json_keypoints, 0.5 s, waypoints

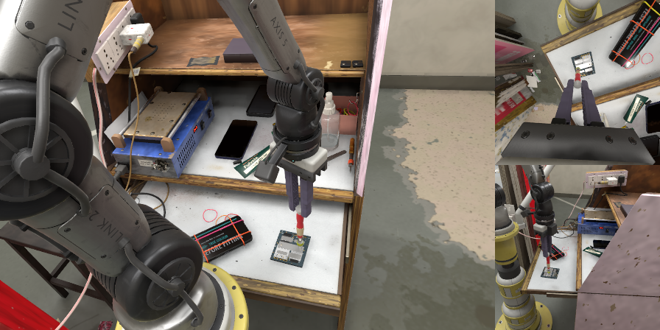R 254 87 137, 1 0 -100, -31 95 0, 15. Camera 27 -240 598, 30 69 -66, 86 -49 -12
{"arm": {"points": [253.5, 86.7, 256.7, 259.8, 70.7, 136.7, 249.1, 103.6, 136.7]}}

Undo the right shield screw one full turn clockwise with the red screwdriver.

{"arm": {"points": [250.0, 85.5, 252.7, 243.6, 77.9, 132.7, 256.8, 93.0, 132.7]}}
